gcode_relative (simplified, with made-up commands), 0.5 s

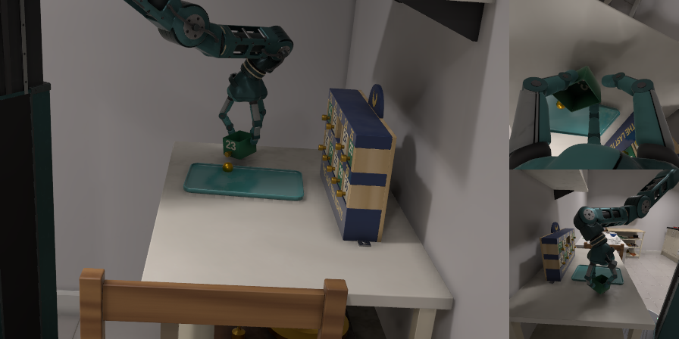R 244 474 68, 5 7 -100, 93 35 7, 50, tips 0 -37 153, 19 11 149, -35 20 153. Base. Camera 1025 -971 583, -43 83 -35, 87 48 7

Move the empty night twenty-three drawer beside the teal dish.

G91 G1 X-8.0 Y-11.0 Z-7.2 A-4.7 B2.4 C-28.3 S36.7
M100 (thumb) 0.0 -1.0 0.5
M100 (index) 1.2 0.7 0.3
M100 (middle) -1.1 0.6 0.5
